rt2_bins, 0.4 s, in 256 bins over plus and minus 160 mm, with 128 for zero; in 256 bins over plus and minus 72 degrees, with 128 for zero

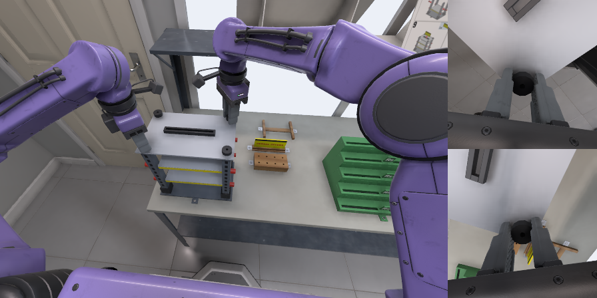R 544 30 288, -1 1 -100, 86 52 0, 25. L 412 259 286, 0 0 -100, -76 -65 0, 27. Base. Head 6 52. Camera 126 8 653, 62 6 -78, 10 -99 0

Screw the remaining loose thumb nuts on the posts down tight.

0 127 128 128 128 128 68 255 128 127 128 128 128 68 254 128 128 128 128 128
